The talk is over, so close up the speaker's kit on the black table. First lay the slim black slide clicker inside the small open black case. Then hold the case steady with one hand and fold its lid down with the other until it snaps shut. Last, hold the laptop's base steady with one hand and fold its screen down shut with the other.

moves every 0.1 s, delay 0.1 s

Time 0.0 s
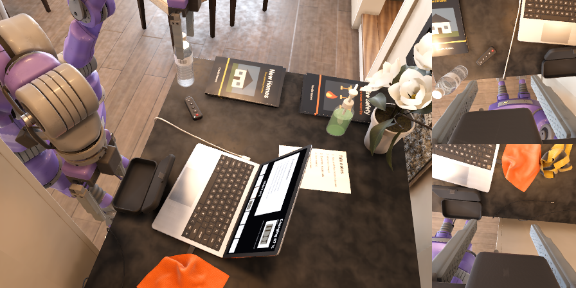C554 R452635323500600500477500403080e390626374 L481633425500600500477500403080e416628463

hold
R500502502 L500502501500501500500
R500506506500500499500 L500507502500503500480
R498512514499500498500 L500515504501507501500
R497519522499500496500 L499524507501511502500
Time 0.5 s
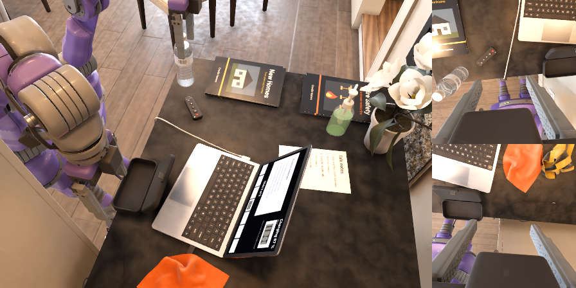C554 R452637325501600500477500403080e387624377 L481636426499600500474500404060e412625466

R497526528499500495500 L499532510502514502500
R496531533499500495500 L500537511502516502500
R494534534499500494500 L500540511502517502500
R492535532499500493500 L499540512502518503500
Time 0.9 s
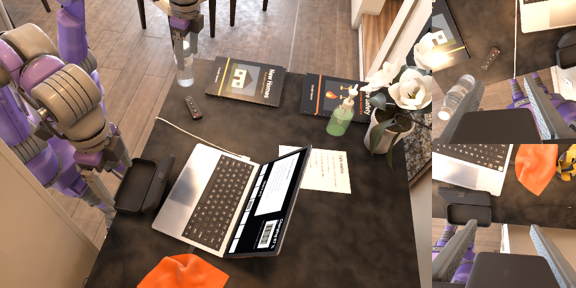C554 R450650338508600498477500403080e369616394 L481650430497600503453501412060e400619474

R488536527499500492500 L499540512503518503500
R484537523498500492500 L500540511503518502500
R480537519498500491500 L500540511502518502500
R478538516498500491500 L500539511502518503500
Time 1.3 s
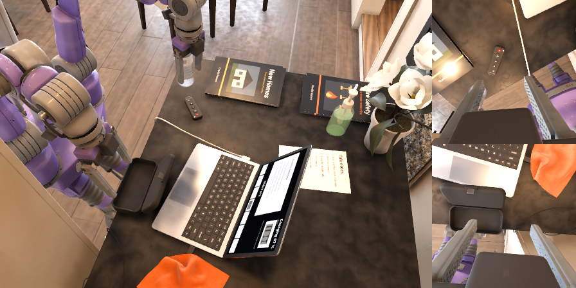C554 R445666349520598495477500403080e349615408 L481668435495600508431502428060e394617478

R476538515498500491500 L501539511502517503500
R477538515498500490500 L501540511503517502500
R477538515498500490500 L500537511503517502500
R476538515498500491500 L500532510502515502500
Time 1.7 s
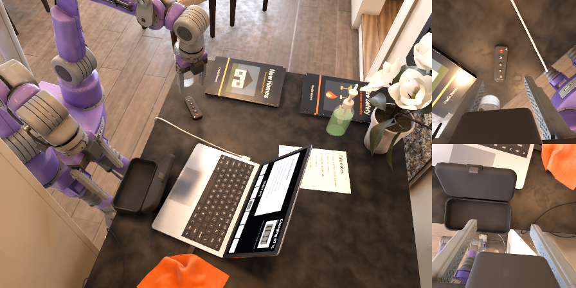C554 R435683356535593492477500403080e331621421 L481686440494599513414501449060e392617479

R478536514499500491500 L501525507501511502500
R481532513499500492500 L501517504501507501500
R486524510499500494500 L501509502501504500500
R490515506499500496500
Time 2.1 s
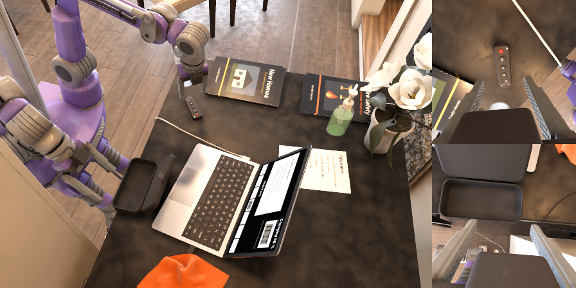C554 R426698362547588489477500403080e318631434 L481696443494598516407500463060e393617479

R494508503 L500500500
hold
hold
L500501500
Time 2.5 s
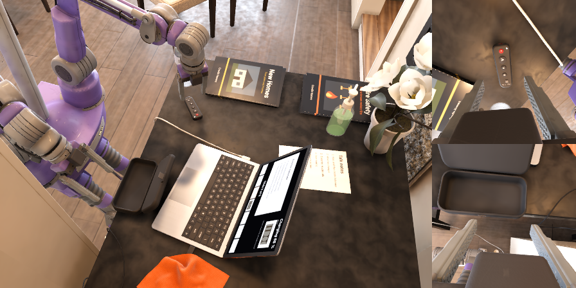C554 R424701364549587489477500403080e314635438 L481696443494598516407500463060e393617479

L499507501
L499515502500499500500
L498526504500498500500
L498534505500498500500
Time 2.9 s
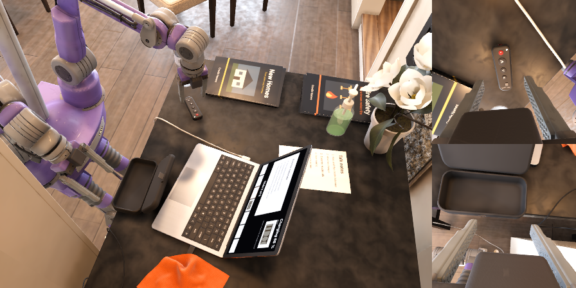C554 R424701364549587489477500403080e315635438 L481701443494598516407500462060e393617478

L498533505500498500500
L498527504
L498518503
R500501500 L499509501
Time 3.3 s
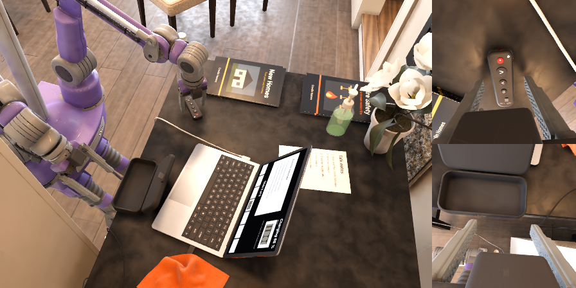C554 R424701364549587489477500403080e315635438 L480714445493598516408500460060e396617478

L500504500
L500501500
hold
L500500500500500500466
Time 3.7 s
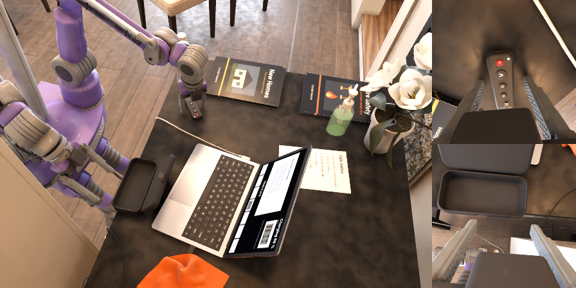C554 R424701364549587489477500403080e315635438 L480716446493598516408500460060e397618477

L500500500
hold
hold
hold
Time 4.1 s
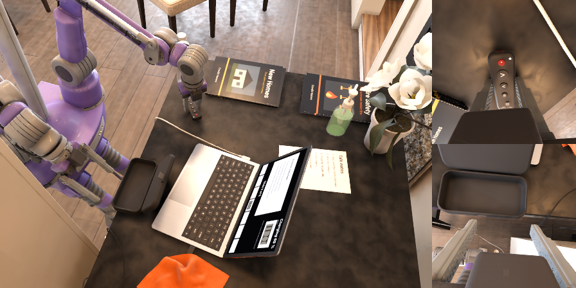C554 R424701364549587489477500403080e315635438 L480716446493598516408500460033e397618477

hold
hold
L500500500500500500490
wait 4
L500495500
L499490499
L497483494500501500500
L495477488500503500500
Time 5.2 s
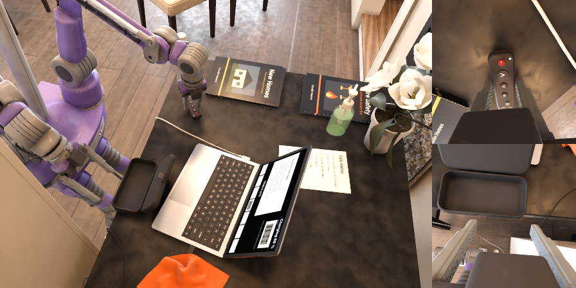C554 R424701364549587489477500403080e315635438 L480714446493598516408500460032e396617478

L491472481500505500500
L487471474500507500500
L483474467500509500500
L481480462499510501500
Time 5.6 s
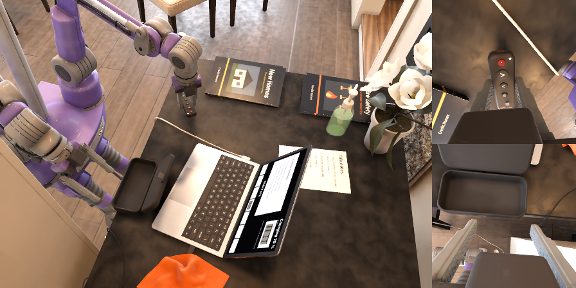C554 R424701364548587489477500403080e315635438 L476702437495598517406501467032e392616479

L480486460499510501500
L480491458500510500500
L479494457500511500500
L479496456500511500500
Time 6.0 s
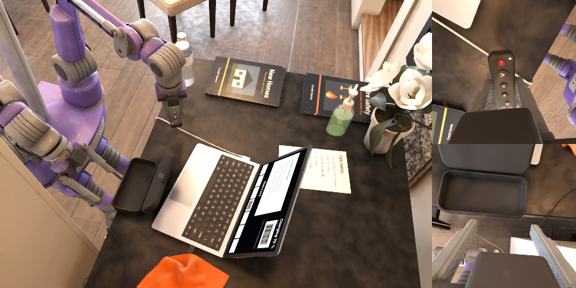C554 R424701364548587489477500403080e315635438 L467695420497598517402501482032e392617477

L479498455499510500500
L479498455499510501500
L478498456500510501500
L478498456500510500500
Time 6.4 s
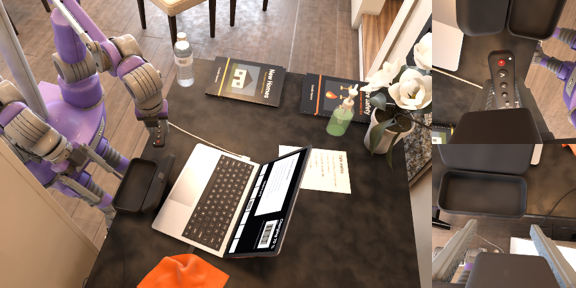C554 R424701364548587489477500403080e315635438 L457694401500598518400500498032e394618472

L479499456499510500500
L479500457499510501500
L481500461500509501500
L484500466500508500500
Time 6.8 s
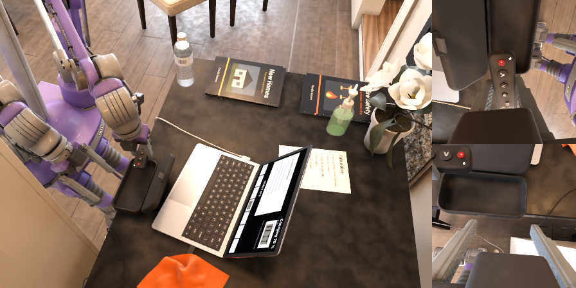C554 R424701364548587489477500403080e315635438 L448693382502598517401500514032e397621462

L488500476499505500500
L493500486499503500500
L497499493
hold
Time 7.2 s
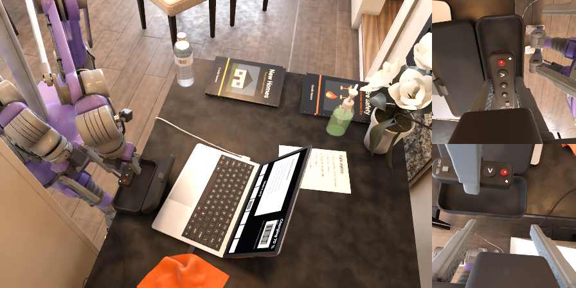C554 R424701364549587489477500403080e315635438 L442694371504598517402500522032e398623455

L500500500
hold
L500501500
L500506500
L500513500
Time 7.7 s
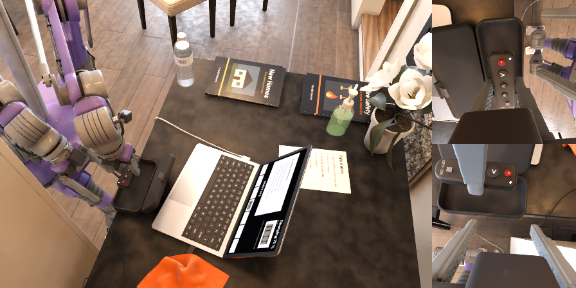C554 R424701364549587489477500403080e315635438 L442694370504599517403500522032e398623455

L500522500
L500530500
L500532500
L500529500
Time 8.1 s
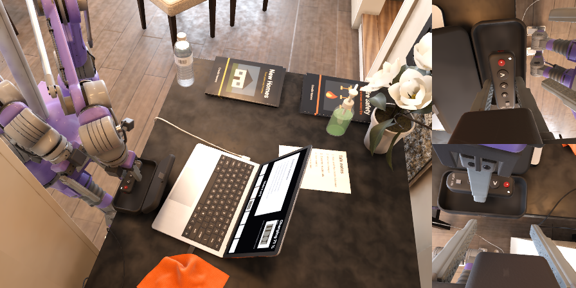C554 R424701364549587489477500403080e315635438 L442703370504599517403500522032e398624454

L500522500
L500515500
L500510500
L500505500
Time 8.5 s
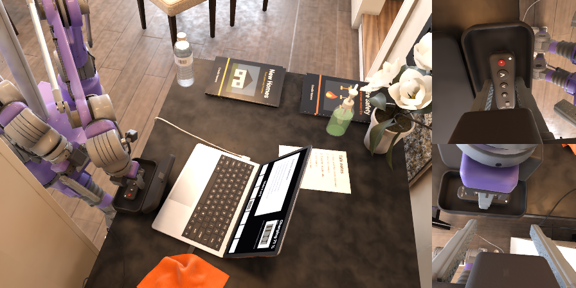C554 R424701364549587489477500403080e315635438 L442713370504599517403500522032e399625452

L500502500
hold
hold
hold
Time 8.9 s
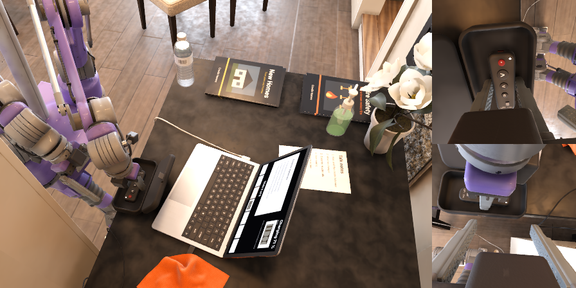C554 R424701364549587489477500403080e315635438 L442715370504599517403500522032e400625451

L500500500500501500513
hold
L500500500500500500500
hold
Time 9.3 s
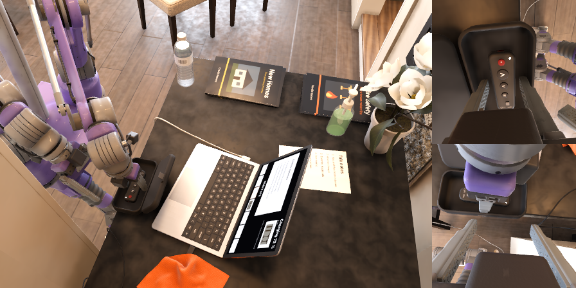C554 R424701364549587489477500403080e315635438 L442715370504599517403500523045e400625451

L500497500
L500492500
L501484500
L502475501498500501500
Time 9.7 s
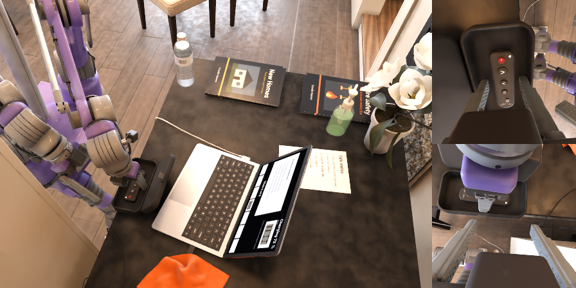C554 R424701364549587489477500403080e315635438 L442712370504599517403500523045e399625452

L504470502495499503460
L508470503492499505460
L512472504489498506460
L514474506486498507500
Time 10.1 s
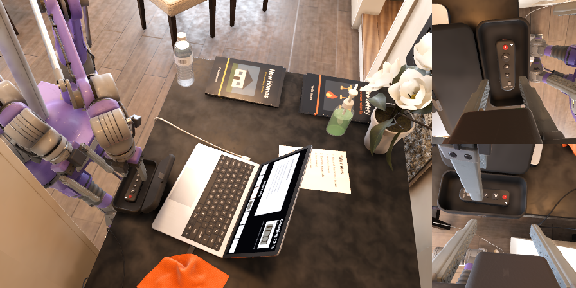C554 R424701364549587489477500403080e315635438 L444699371498600508402497522037e399623457

L517477507485498508470
L521479509485498509500
L526483511484498509500
L532488515484498509500
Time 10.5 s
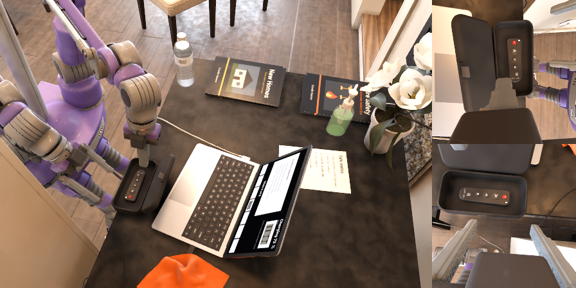C554 R424701364549587489477500403080e315635438 L453689374485598485403489520000e398620465

L536492515485498508500
L538496511485498508500
L537500505486498508500
L534504499488498507500
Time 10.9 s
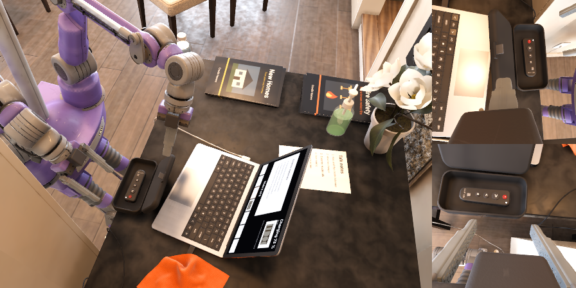C554 R424701364549587489477500403080e315635438 L469686379474589463404481521000e403621468

L528506496490499505500
L519506496493499503500
L510503497497499502500
L503501499499500501500
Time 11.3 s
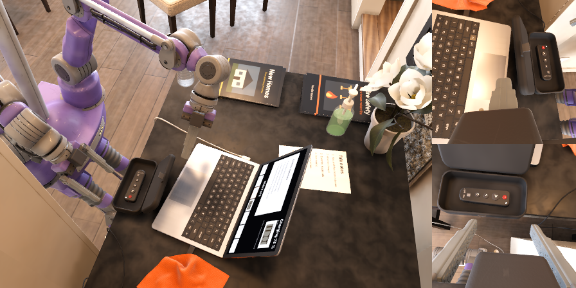C554 R424701364549587489477500403080e315635438 L479688378469581451405477522000e411625465

hold
hold
hold
R502502503 L499503497
R504505507 L497507495
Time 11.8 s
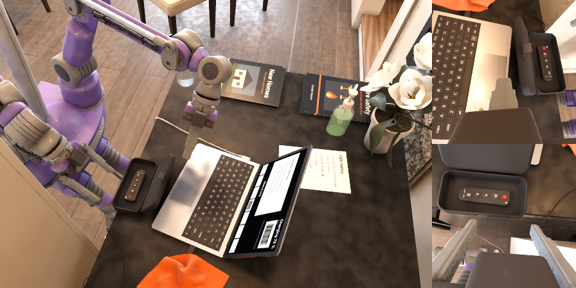C554 R424701364549587489477500403080e315635438 L480689378468581451405476522000e413626465

R507509512 L494512492
R510512516 L492516490
R511513516 L491518488
R510512513 L491519487
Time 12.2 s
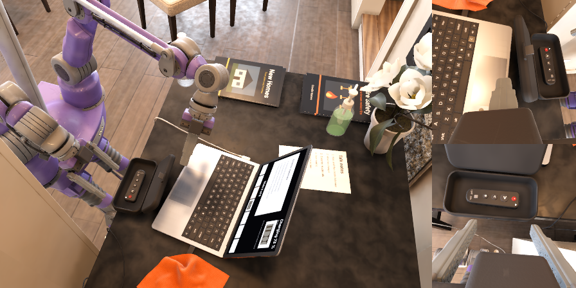C554 R427705368548587489477500403080e309634430 L477693375468581451405476522000e412626464

R509511508 L492519488
R508508504 L492518489
R506505501 L494513492
R503503499500499500500 L496508495
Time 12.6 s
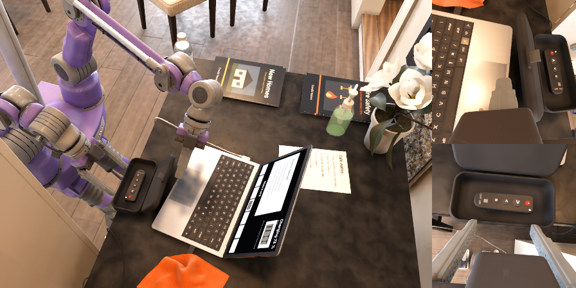C554 R431709372548587488477500403080e309631421 L473702369468581451405476522000e413627462

R501502499 L498504498
hold
hold
L495494500
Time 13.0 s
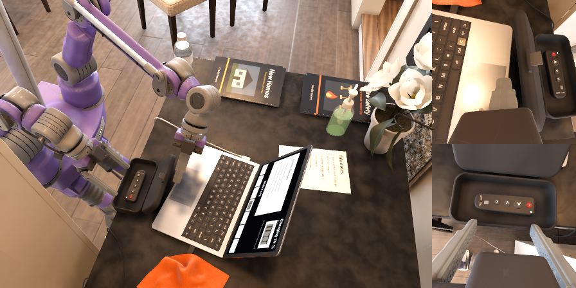C554 R432710372549587489478500403080e310630421 L472704368468581451405476522000e413627461

L489487502
L482482504
L478481505
L477482505
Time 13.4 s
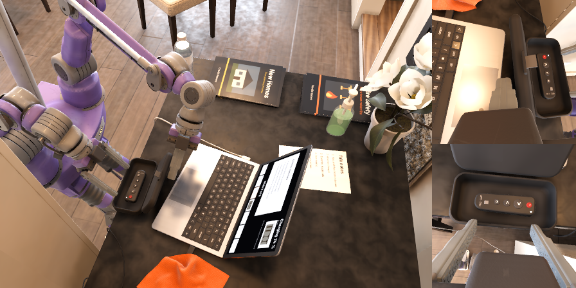C554 R432710372549587489478500403080e310630421 L468699369468581451405476522000e409625463

L477485505
L474491505
L472496506
L472501506
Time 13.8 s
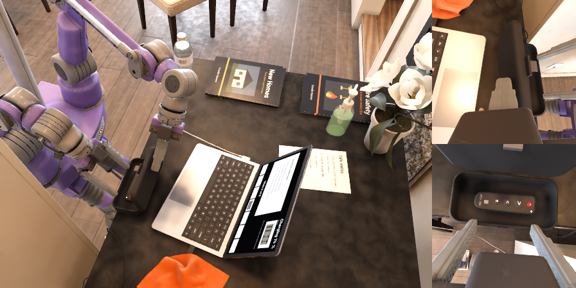C554 R432710372549587489478500403080e310630421 L457693371468581451405476522000e401620470

L474505505
L479508505
R500501500 L484509504
R497499501 L489508502
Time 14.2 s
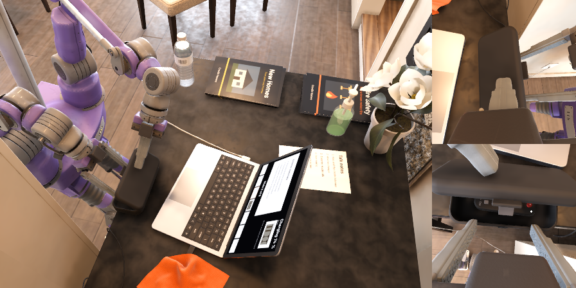C554 R432710372549587489478500403080e310630421 L446694374468581451405476522000e394617475

R494498501 L493507501
R493502501 L495506501
R494507502 L495505502
R497508501 L495506501
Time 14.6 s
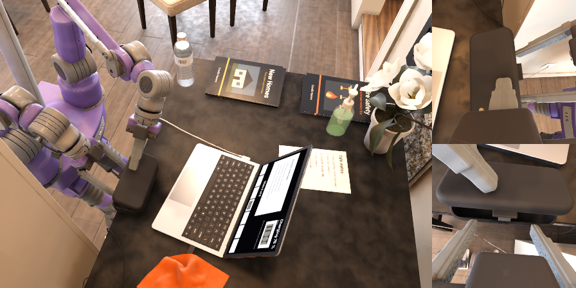C554 R430710372549587489478500402080e308632422 L442698375468581451405476522000e392617476

R501507499 L496506501
R503504499 L497506501
R504501499 L497505501
L496505500
